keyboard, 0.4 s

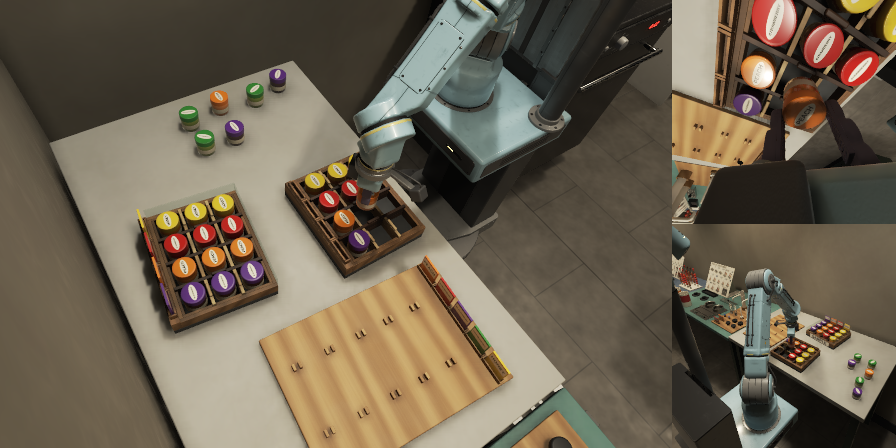R 127 744 548, 0 100 0, 34 0 94, 41. Base. Camera 861, 8 84 54, 100 -9 0

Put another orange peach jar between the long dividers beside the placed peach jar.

> d1 f3 s3 x10
